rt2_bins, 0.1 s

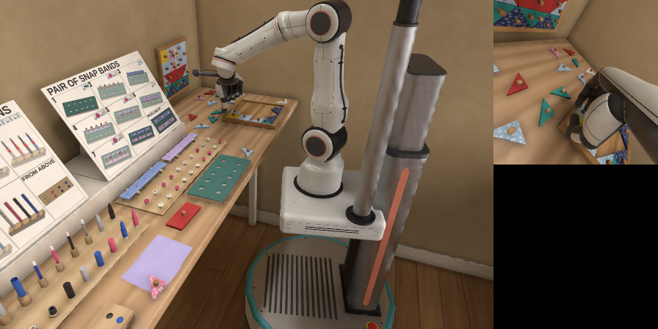R 451 -352 53, 0 -6 -100, 10 -99 6, 5, tips 24 48 155, 25 86 157, 9 61 105, -14 57 94, -31 56 85. Base. Camera 192 991 640, 10 -84 -54, -99 -12 0

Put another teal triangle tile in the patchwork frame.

0 136 131 126 127 128 125 246 128 128 128 128 128 128 128 128 128 128 128 128 128 128 128 128 128 128
